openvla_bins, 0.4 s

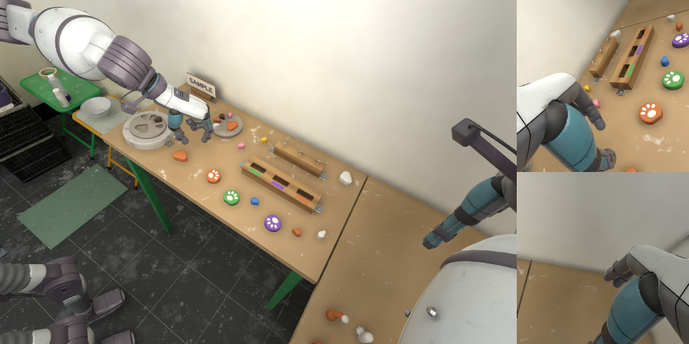R 338 81 404, -8 59 80, 86 -36 36, 119, tips 21 -14 152, 30 130 154, 6 130 155. L -186 -99 705, -9 59 80, -97 13 -21, 19, tips 21 -31 153, 23 -85 154, 9 -54 92. Base. Camera 610, 8 -59 -80

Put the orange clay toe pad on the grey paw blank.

128 128 128 128 128 128 255 128 128 128 128 128 128 128 128 128 185 169 104 124 151 159 42 128 128 128 128 128 128 128 128 128 128 128 128
